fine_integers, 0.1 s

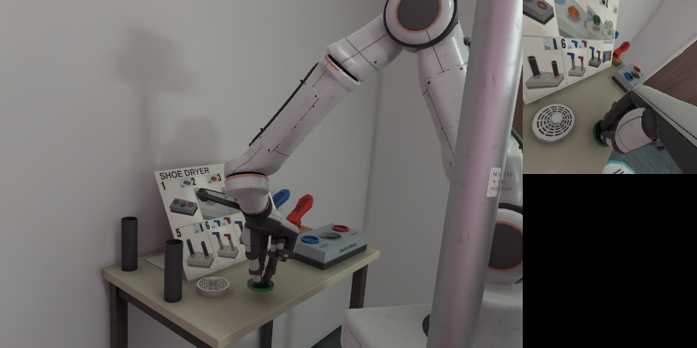R 442 277 61, -1 0 -100, 77 -64 -1, 1, tips 22 54 176, 33 76 177, 9 78 178, -14 61 79, -31 59 72. Camera -451 497 481, 96 -22 -19, -22 -97 6
44188,27729,6052,-28361,-13362,161,150,2206,5408,17625,3304,7571,17709,873,7804,17796,-1411,6068,7944,-3113,5949,7223

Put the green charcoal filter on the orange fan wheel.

47610,23889,7491,-28447,-13352,89,0,2204,6570,17229,3227,7250,17564,857,6997,17390,-1431,6115,7908,-3057,5945,7225
